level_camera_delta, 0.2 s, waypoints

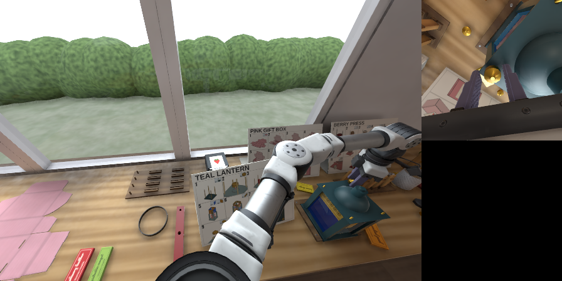R 570 478 336, 1 100 0, -51 0 -86, 35. Base. Head -7 39. Camera 674, 0 63 78, 100 0 0

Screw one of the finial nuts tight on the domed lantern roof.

R500500501500396500500 B500500500 E499500
